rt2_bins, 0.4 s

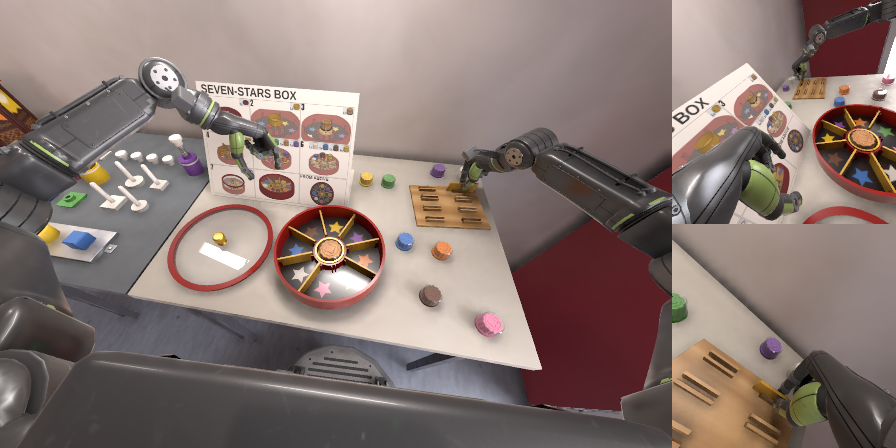R 634 -318 37, 0 0 -100, 100 6 0, 0, tips 15 38 124, 16 52 126, 6 44 72, -10 40 64, -21 39 58. L 495 224 159, -26 -23 -94, -63 78 -1, 33, tips 15 -14 124, 15 -80 125, 6 -43 74, -10 -40 66, -22 -39 60. Base. Camera 97 8 505, 59 7 -80, 11 -99 0

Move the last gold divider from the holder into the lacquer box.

0 127 128 141 128 128 129 254 128 128 128 128 128 128 128 128 126 128 128 125 128 128 126 128 128 128 128 128 128 167 128 128 128 128 128 128 128 128 128 128 128 128 128 128 128 128 128 128
